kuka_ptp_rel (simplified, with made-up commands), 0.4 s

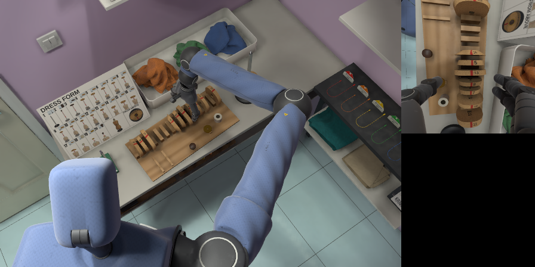R joints 77 20 -95 83 -71 -10 107, 816 19 151, 5 13 -99, 72 69 13, 111, tips 0 -68 177, 15 66 178, -15 66 178. Torso joints 912. Base. Camera -58 -271 1668, 44 12 -89, 16 -99 -5

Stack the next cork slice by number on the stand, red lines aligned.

PTP_REL {A1 4.49, A2 -7.76, A3 -10.52, A4 -3.65, A5 0.73, A6 3.13, A7 0.95}
GRIP(111.2)
